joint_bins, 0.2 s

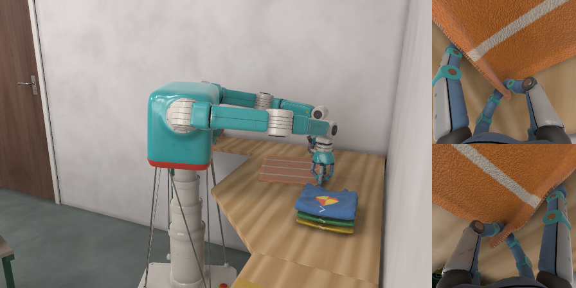R joints 89 21 -87 53 96 -77 68, 574 -79 20, 0 -1 -100, 95 -32 1, 0, tips 0 -9 120, 85 0 118, 0 4 119, -83 0 119. L joints 77 34 -67 49 -99 85 -144, 615 240 20, 0 0 -100, -99 -11 0, 0, tips 0 7 121, 80 0 120, 0 -5 120, -84 0 118. Torso joints 368. Base. Camera 240 -1456 564, -7 96 -28, 100 7 0

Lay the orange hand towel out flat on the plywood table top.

128 126 128 124 128 127 125 0 128 118 133 132 128 125 128 142 136 124 128 125 129 126 128 123 128 128 126 38 128 137 131 132 128 125 128 117 133 124 128 125 128 128 128 128
